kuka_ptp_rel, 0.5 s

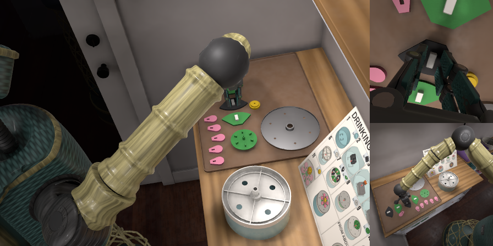R joints 120 9 38 90 -50 -51 -3, 791 8 37, 0 1 -100, 82 -57 -1, 25. Torso joints 629. Base. Camera 90 -832 1142, 33 59 -74, 76 -63 -16

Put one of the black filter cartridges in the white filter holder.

PTP_REL {A1 -0.32, A2 -0.10, A3 -0.15, A4 -0.22, A5 0.02, A6 0.17, A7 -0.11}
GRIP(0.0)
